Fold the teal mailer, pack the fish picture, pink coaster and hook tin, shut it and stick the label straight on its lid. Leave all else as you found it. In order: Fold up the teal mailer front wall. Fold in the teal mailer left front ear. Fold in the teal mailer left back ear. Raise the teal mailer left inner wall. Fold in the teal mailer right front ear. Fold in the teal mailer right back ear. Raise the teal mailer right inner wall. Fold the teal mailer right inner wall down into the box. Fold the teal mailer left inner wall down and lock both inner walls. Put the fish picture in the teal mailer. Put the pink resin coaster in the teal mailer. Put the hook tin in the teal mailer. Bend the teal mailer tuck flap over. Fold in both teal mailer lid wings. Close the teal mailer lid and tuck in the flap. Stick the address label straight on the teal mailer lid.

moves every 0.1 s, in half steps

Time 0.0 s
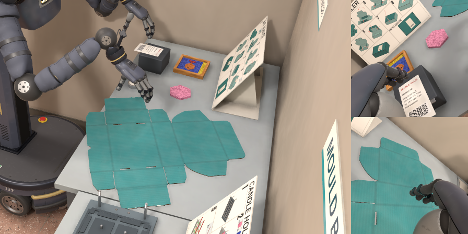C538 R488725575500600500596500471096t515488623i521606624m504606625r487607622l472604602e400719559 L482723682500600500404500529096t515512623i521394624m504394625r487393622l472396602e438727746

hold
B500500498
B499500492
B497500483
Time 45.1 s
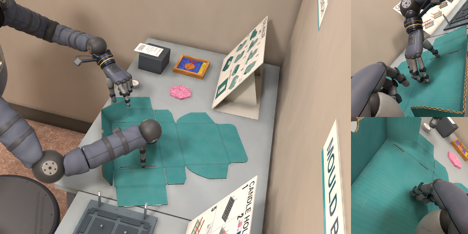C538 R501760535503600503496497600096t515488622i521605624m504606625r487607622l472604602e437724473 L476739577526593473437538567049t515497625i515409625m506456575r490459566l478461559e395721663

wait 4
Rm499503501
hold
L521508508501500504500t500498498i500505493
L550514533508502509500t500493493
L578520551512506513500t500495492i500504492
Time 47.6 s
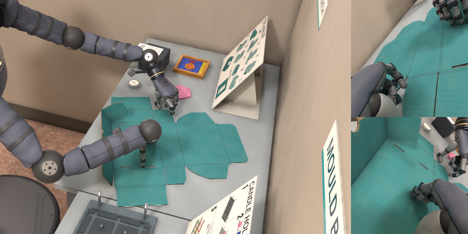C538 R501760535503600503496497600096t515488622i521605624m504606625r487607622l472604602e437724473 L519762596515597483439523576035t515488610i515419612m506456574r490459566l479461559e423713637

Rt501504501 L510510481
L510508481
L508504485t503497500
L508496488
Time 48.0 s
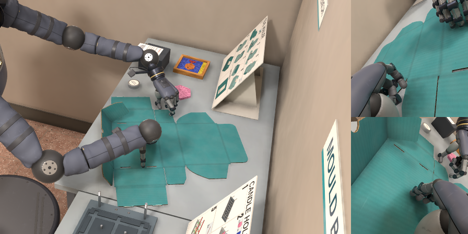C538 R501760535503600503496497600096t515488622i521605624m504606625r487607622l472604602e437724473 L519761595515598484439522576038t512491612i515419612m506456574r490459566l479461559e423712637

Rm499505501 L508490491t504495499
L509478486t505494498
L510462478e506482510
L510452467t505493498
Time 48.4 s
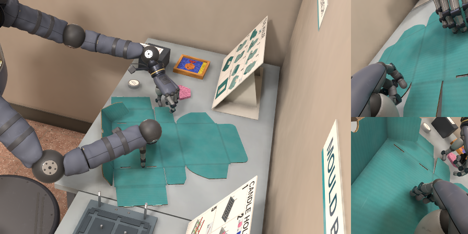C538 R501760535503600503496497600096t515488622i521605624m504606625r487607622l472604602e437724473 L519756594515598484439522576038t513491612i515419612m506456574r490459566l479461559e424710639

Rm499506500 L512454457t506493497
L514464447t506493497
L516474440t506494498
Rm500506501 L515490439t504496499
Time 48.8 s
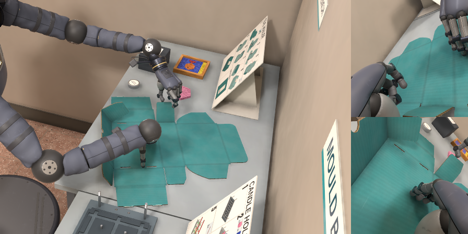C538 R501760535503600503496497600096t515488622i521605624m503606625r487607622l472604602e437724473 L520745586515597483439522576032t517484608i515419612m506456574r490459566l479461559e427706637

R497552497 L515504439t502499501
R496552498 L515518441
L515530444t500503502
L514540450t499505503
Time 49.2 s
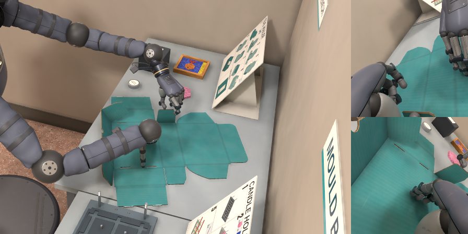C538 R501760535503600503496497600096t515489622i521605624m504607625r487607622l472604602e437724473 L522745573515597483439522576029t518482608i515419612m506456574r490459566l479461559e430705630

R497552500 L516544451t498506503
L515542454
L512548460t499503502
Rm499505501 L512550468t499502501
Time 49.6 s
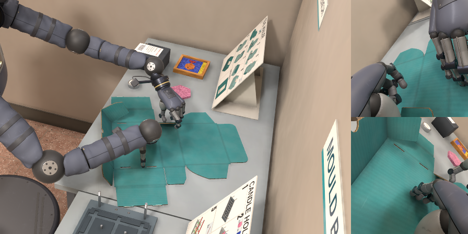C538 R501760535503600503496497600096t515489622i521605624m504607625r487607622l472604602e437724473 L523753564514597483439523576035t516488612i515419612m506456574r490459566l479461559e431707620

L511552474
L511544479t499501500e505498469
L508530488e504496486
L507510502e501496507
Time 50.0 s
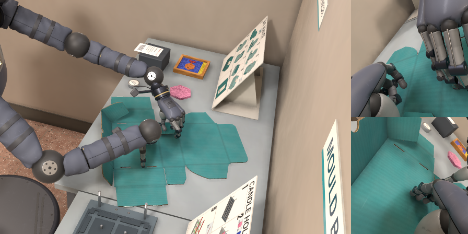C538 R501760535503600503496497600096t515488622i521605624m504606625r487607622l472604602e437724473 L524759560515597483439522576036t514489611i515419612m506456574r490459566l479461559e432706614

R496552498 L505486512t501500500e500496530
L504464526t501500500
Rt501504501 L501456540
L499464549t500499500
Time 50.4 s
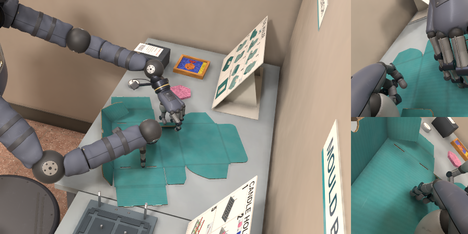C538 R501760535503600503496497600096t515489622i521605624m504607625r487607622l472604602e437724473 L523752564515597483439523576036t515488611i515419612m506456574r490459566l479461559e432705622

L498476552
L500484554
L500490554
L500482554
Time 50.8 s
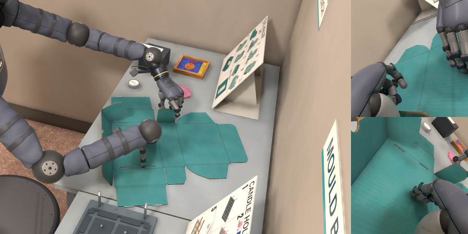C538 R501760535503600503496497600096t515489622i521605624m504607625r487607622l472604602e437724473 L522746576515597483439523576035t515488611i515419612m506456574r490459566l479461559e429705632

L500460551
L501450540
L504470520
hold
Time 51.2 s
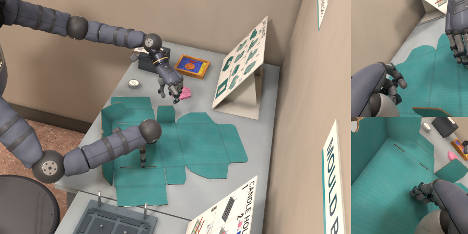C538 R501760535503600503496497600096t515489622i521605624m504607625r487607622l472604602e437724473 L520737584515597483439523576035t515488611i515419612m506456574r490459566l479461559e428702639

hold
hold
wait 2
L507510502
hold
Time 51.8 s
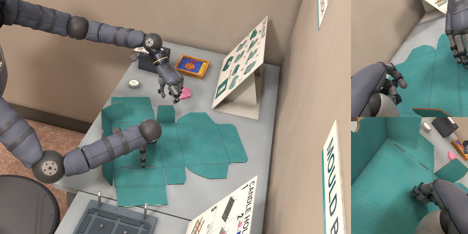C538 R501760535503600503496497600096t515489622i521605624m504607625r487607622l472604602e437724473 L520738584515597483439523576035t515488611i515419612m506456574r490459566l479461559e428702639

hold
Rm499504501
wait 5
Rm500504502
hold
Rt502503501
R496554498
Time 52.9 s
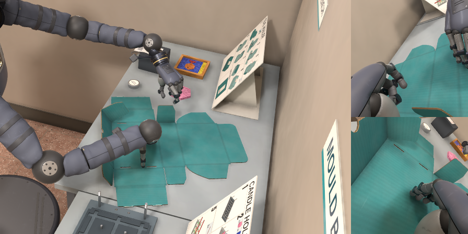C538 R501760535503600504496497600096t515488622i521605624m504606626r487607622l472604602e437724473 L520738584515597483439523576035t515488611i515419612m506456574r490459566l479461559e428702639

hold
Rm499505500
hold
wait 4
Rt501503500
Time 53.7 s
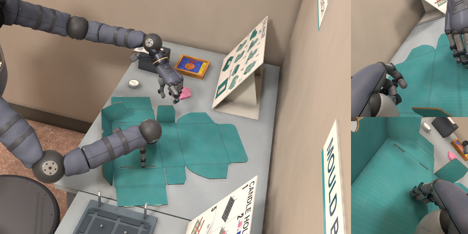C538 R501760535503600503496497600096t516489623i521605624m504607625r487607622l472604602e437724473 L520738584515597483439523576035t515488611i515419612m506456574r490459566l479461559e428702639

hold
hold
Rt501504501 L482510513500504503500
Rm498504501 L444514531500508503500
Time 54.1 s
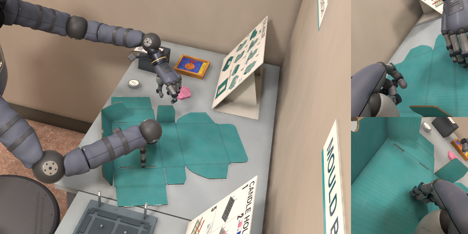C538 R501760535502600503496497600096t516489622i521605624m504607625r487607622l472604602e437724473 L516738585514598483441522577035t515488611i515419612m506456574r490459566l479461559e427703641

R494552500 L419518548499508501500
L415518549499510501500
L417518545499512501500
Rm499504501 L417516545500512503500
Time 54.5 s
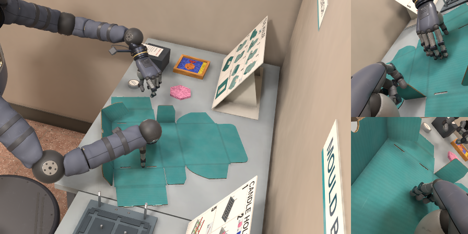C538 R501760535502600503496497600096t515488622i521605624m504606625r487607622l472604602e437724473 L497741595513597481447523581035t515488611i515419612m506456574r490459566l479461559e413709658

L415518546500512503500
L418520546500510503500
L431532548500508503500e430500551
L447544552499508501500e437500540
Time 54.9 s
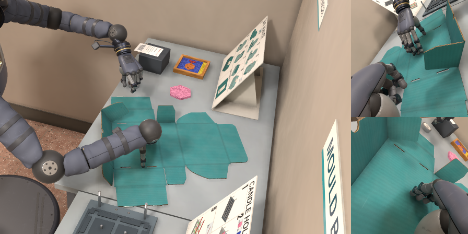C538 R501760535503600503496497600096t515488622i521605624m504606625r487607622l472604602e437724473 L479745605512597481452523585035t515488611i515419612m506456574r490459566l479461559e397710670

L469560552
L486570550
L499570538
L504564520
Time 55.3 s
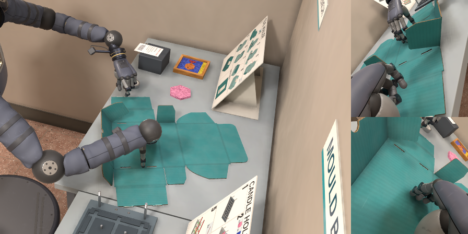C538 R501760535503600503496497600096t515488622i521605624m504606625r487607622l472604602e437724473 L475758614512597480453523585035t515488611i515419612m506456574r490459566l479461559e388713673

L507548505
L507532499501500501500
L509516495
L509514489
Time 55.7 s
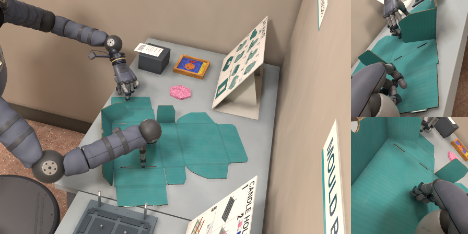C538 R501760535503600503496497600096t515488622i521605624m503607625r487607622l472604602e437724473 L475762614512597481453523585034t515487610i515419612m506456574r490459566l479461559e388715672

Rm500504501 L509512484
L510512481
Rt502504501 L508512479t501501501
L508512479
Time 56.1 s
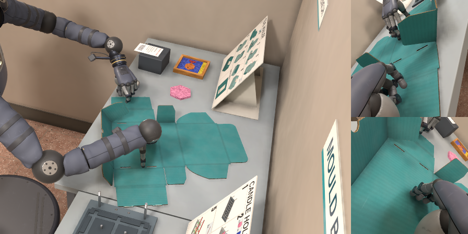C538 R501760535503600503496497600096t515488622i521605624m504606625r487607622l472604602e437724473 L476762611512598481453522585035t514488610i515419612m506456574r490459566l479461559e390716671

L506506486t502501501
L506500492
L506492492
Rm500504502 L506484492t504498500
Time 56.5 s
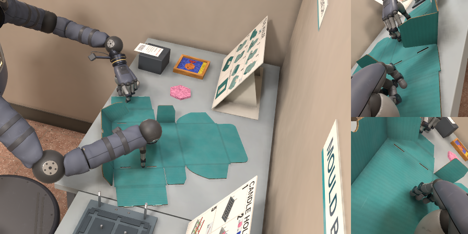C538 R501760535503600503496497600096t516488622i521605624m504606625r487607622l472604602e437724473 L476760610511598481453522586037t513490612i515419612m506456574r490459566l479461559e390715671

L506470486
L508456479
Rm499505501 L510450469t505496499
Rm499505501 L511454461t505496498e521482500
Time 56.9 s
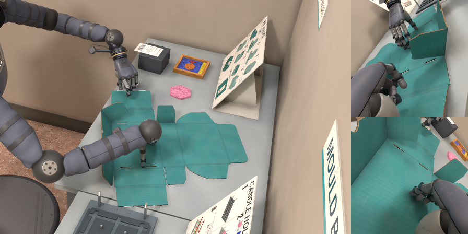C538 R501760535503600503496497600096t515488622i521605624m504606626r487607622l472604602e437724473 L477751607512597481453522586037t514490612i515419612m506456574r490459566l479461559e392713671

L511462452t505495498
L512468447
L512482444
L513494443
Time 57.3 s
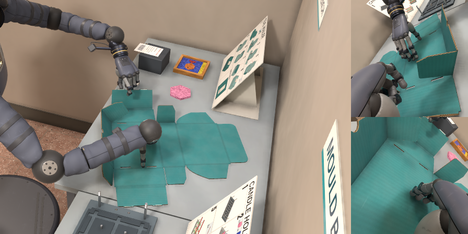C538 R501760535503600503496497600096t515488622i521605624m504606626r487607622l472604602e437724473 L478744597511597481453522586033t516486610i515419612m506456574r490459566l479461559e397710670

L513514448
L512530457
L510530475t501499501
Lt500499501
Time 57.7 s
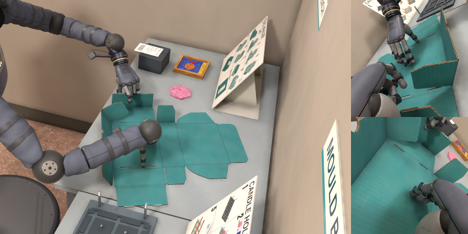C538 R501760535503600503496497600096t515488622i521605624m504606626r487607622l472604602e437724473 L479747590511597481453522586034t518487610i515419612m506456574r490459566l479461559e401713665

L507508496t499499501
Rm499505500
L507506499t499499500
Rt501504501
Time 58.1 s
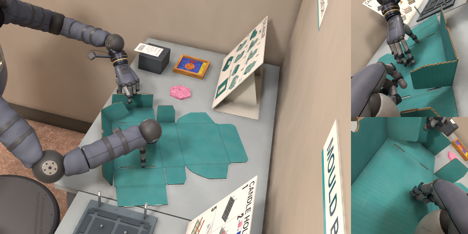C538 R501760535503600503496497600096t515488622i521605624m504607625r487607622l472604602e437724473 L479747589511597481453522585035t516488611i515419612m506456574r490459566l479461559e401713665

Lt499498500
Lt499498500
R496552498 L509506498t499498500
Lt499498500
Rm499505501
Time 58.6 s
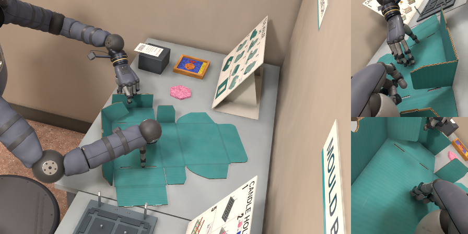C538 R501760535503600503496497600096t515489622i521605624m504607625r487607622l472604602e437724473 L479747589511597480453523585035t515488611i515419612m506456574r490459566l479461559e401713665

hold
hold
L508506500
hold
Rm499504502
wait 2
L505508503501500501500t500499500i501504496
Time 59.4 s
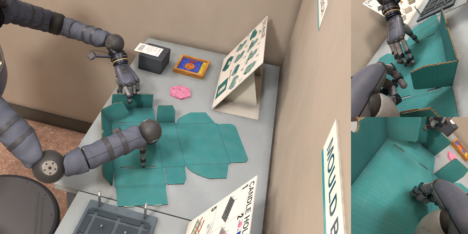C538 R501760535503600503496497600096t515488622i521605624m504606626r487607622l472604602e437724473 L479747589511597481453523585035t515488611i515419612m506456574r490459566l479461559e401713665

L505510506503500503500i501505496
L504512507504500504500t501500500
Rm499505501 L504512507t501500500i500503499
L502510509503500503500i500505499
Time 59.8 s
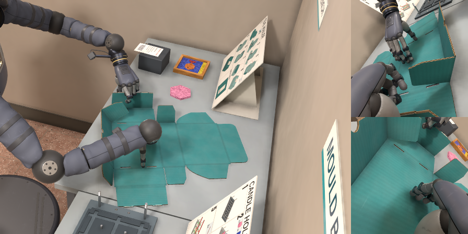C538 R501760535503600503496497600096t515488622i521605624m504606626r487607622l472604602e437724473 L478748591510598483453520586033t515488611i516425608m506456574r490459566l479461559e401713666

L501510507504500504500i500505500
L502510506505500503500i501505500
L504510507i501505500
Rm499505500 L504510507503500503500i501505500
